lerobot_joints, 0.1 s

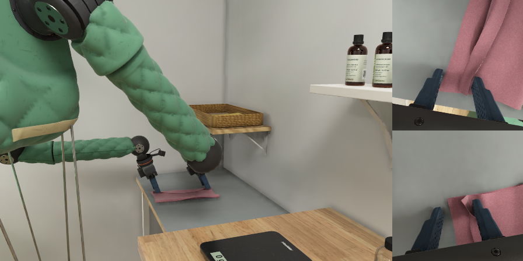R joints 42 10 -62 66 16 -80 85, 878 -6 823, 34 -23 -91, -56 -83 0, 44. L joints 18 29 -42 99 31 -73 7, 701 134 825, 27 -19 -94, -56 -83 0, 44. Torso joints 942. Base. Camera -360 -895 1360, 78 60 -18, 61 -80 0
{"right_j1.pos": 42.2, "right_j2.pos": 9.9, "right_j3.pos": -62.3, "right_j4.pos": 66.0, "right_j5.pos": 16.2, "right_j6.pos": -80.1, "right_j7.pos": 84.8, "right_grip.pos": 40, "left_j1.pos": 17.8, "left_j2.pos": 29.1, "left_j3.pos": -42.3, "left_j4.pos": 98.6, "left_j5.pos": 30.6, "left_j6.pos": -72.6, "left_j7.pos": 6.9, "left_grip.pos": 40, "t1.pos": 942.3, "forward.pos": 0.0, "left.pos": 0.0, "turn_left.pos": 0.0}

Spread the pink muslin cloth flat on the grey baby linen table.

{"right_j1.pos": 42.3, "right_j2.pos": 10.0, "right_j3.pos": -61.6, "right_j4.pos": 65.4, "right_j5.pos": 17.6, "right_j6.pos": -79.9, "right_j7.pos": 83.7, "right_grip.pos": 40, "left_j1.pos": 18.7, "left_j2.pos": 28.8, "left_j3.pos": -42.9, "left_j4.pos": 98.0, "left_j5.pos": 31.5, "left_j6.pos": -76.1, "left_j7.pos": 7.0, "left_grip.pos": 40, "t1.pos": 942.3, "forward.pos": -0.1, "left.pos": -0.1, "turn_left.pos": 0.0}
